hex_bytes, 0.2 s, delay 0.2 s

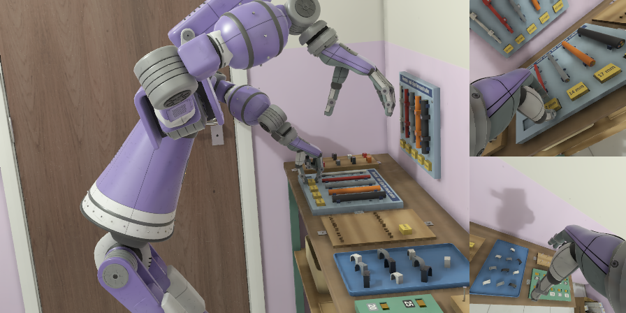R 224 267 1351, 0 100 0, 97 0 -26, 96, tips 15 -12 123, 21 106 124, 4 106 125, -13 107 122. L 185 611 2046, 0 100 0, -100 0 -2, 8, tips 16 -31 124, 15 -63 125, 7 -44 63, -10 -43 56. Base. Camera 626, -2 25 97, 100 8 0

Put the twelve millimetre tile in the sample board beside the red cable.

800800800800800800000800800800800800800800800800800800800800800800800800800DE77FE8108027FF7F3802800800800800800800800800800
